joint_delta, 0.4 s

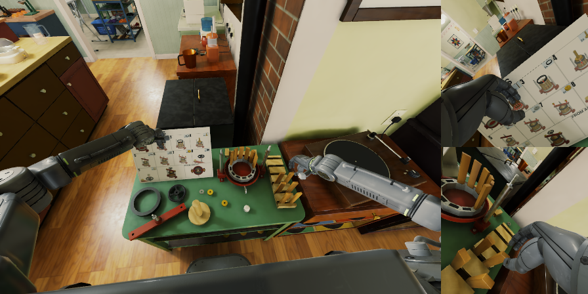R joints 13 69 -45 100 38 -33 38, 461 -378 153, 0 -1 -100, 100 9 0, 24, tips 13 21 104, 20 58 105, 5 58 105, -9 34 56, -18 32 50. L joints 63 43 -83 86 39 -53 63, 612 208 227, 1 -5 -100, -100 -6 -1, 20, tips 12 -23 105, 20 -55 106, 5 -56 105, -8 -33 56, -18 -33 50. Torso joints 864. Base. Head -6 52. Camera 129 -8 787, 62 -6 -78, -10 -99 0

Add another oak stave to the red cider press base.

R500459485440499530474490t500505500i500495500m500495500r500500500l501500499 L500500500500500500500501t500500500i500501500m500500500l500500500
